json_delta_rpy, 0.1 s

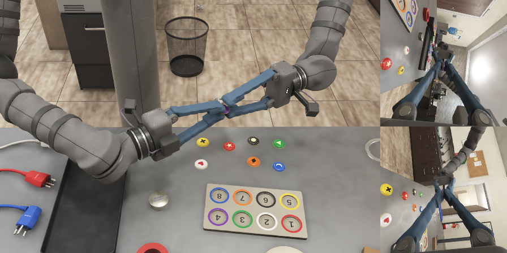R 479 -35 863, 3 100 0, 0 0 100, 3. L 481 -3 864, -3 -100 0, 0 0 100, 16. Camera 940 -405 1383, -60 40 -69, 55 84 0

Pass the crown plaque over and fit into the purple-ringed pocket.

{"right": {"position": {"x": 7.3, "y": -6.0, "z": -4.3}, "rotation": {"roll": -2.7, "pitch": 0.8, "yaw": -0.8}, "grip": 0.00}, "left": {"position": {"x": 0.9, "y": 14.3, "z": 0.0}, "grip": 0.45}}
